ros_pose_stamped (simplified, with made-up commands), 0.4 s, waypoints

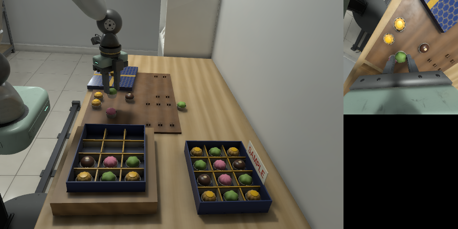R 392 67 93, 0 0 -100, 70 71 0, 33. Base. Camera 491 -796 528, 12 84 -52, 99 -8 8
pose: {position: {x: 0.3916, y: 0.0671, z: 0.0934}, orientation: {x: -0.380, y: -0.925, z: 0.000, w: 0.000}}
gripper: {position: 0.0330}
base: {forward: 0.0000, left: 0.0000, turn_left: 0.000}

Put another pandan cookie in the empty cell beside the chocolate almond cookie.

pose: {position: {x: 0.3838, y: -0.0146, z: 0.1234}, orientation: {x: -0.380, y: -0.925, z: 0.000, w: 0.001}}
gripper: {position: 0.0316}
base: {forward: 0.0000, left: 0.0001, turn_left: 0.000}
